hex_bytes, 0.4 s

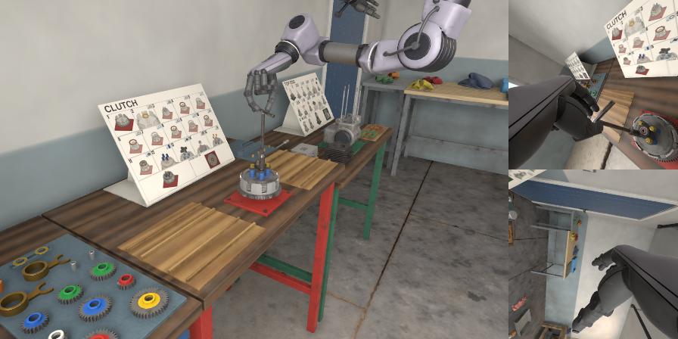R 501 -16 1595, 89 45 -1, 10 -16 98, 96, tips 15 -12 123, 26 105 124, 5 106 125, -16 106 122, -40 102 103. L 23 215 896, 0 96 -29, 92 12 39, 20, tips 15 -30 124, 22 -64 126, 5 -64 125, -11 -40 66, -27 -38 59. Base. Camera 492, 1 40 92, 100 -2 0

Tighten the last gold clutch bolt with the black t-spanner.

8008008008008008000008008008008008008008008008008008008008008008006C49657F06F7ACF920EF88007B48007EF875801800863803800800800800800800800800800
